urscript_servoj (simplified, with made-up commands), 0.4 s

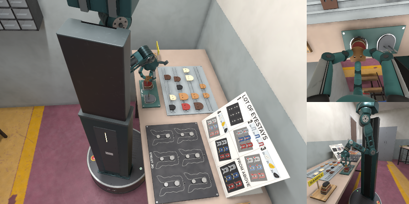R joints 52 -22 143 22 -86 150, 240 -135 88, 1 0 -100, -96 28 -1, 31, tips 0 -23 152, 21 12 152, -21 12 152. Torso joints 776. Base. Camera -618 -240 979, 60 4 -80, 19 -98 10
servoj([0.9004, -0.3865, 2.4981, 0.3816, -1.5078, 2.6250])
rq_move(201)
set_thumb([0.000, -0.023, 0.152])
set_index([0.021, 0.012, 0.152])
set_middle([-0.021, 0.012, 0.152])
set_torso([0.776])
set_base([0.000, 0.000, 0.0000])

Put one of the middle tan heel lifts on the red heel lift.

servoj([0.9113, -0.3934, 2.5042, 0.3858, -1.5149, 2.6165])
rq_move(226)
set_thumb([0.000, -0.015, 0.149])
set_index([0.009, 0.005, 0.147])
set_middle([-0.010, 0.006, 0.147])
set_base([0.000, 0.000, 0.0001])
